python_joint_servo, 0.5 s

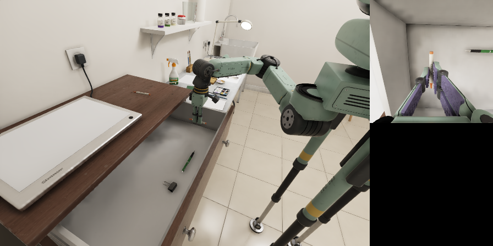R joints 68 100 -80 123 -76 93 -126, 620 -40 102, 0 0 -100, -3 100 0, 7. Torso joints 605. Camera 407 608 566, 32 -74 -59, -90 -43 4
arm.servo_j([1.195, 1.746, -1.401, 2.141, -1.330, 1.620, -2.203])
arm.gripper.move(0.007)
torso.move(0.605)

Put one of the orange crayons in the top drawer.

arm.servo_j([1.197, 1.660, -1.562, 2.182, -1.496, 1.523, -2.177])
arm.gripper.move(0.000)
